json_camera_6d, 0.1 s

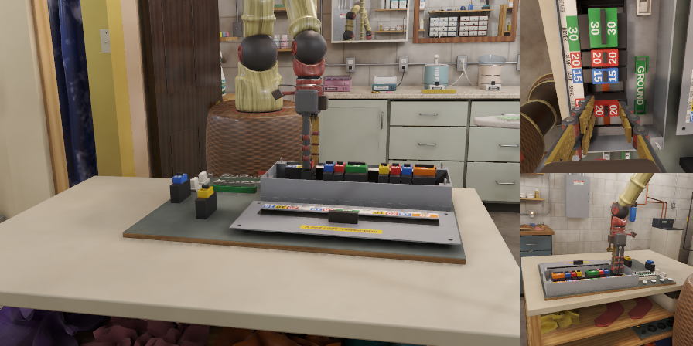R 123 -35 1384, 1 97 23, -26 23 -94, 39. Camera 410, -3 -97 -25
{"arm": {"position": [0.123, -0.035, 1.384], "rotation": [0.966, 0.048, -0.255, -0.259, 0.229, -0.938], "gripper": 0.039}}

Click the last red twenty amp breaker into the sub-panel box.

{"arm": {"position": [0.123, -0.025, 1.386], "rotation": [0.965, 0.048, -0.256, -0.260, 0.243, -0.934], "gripper": 0.038}}
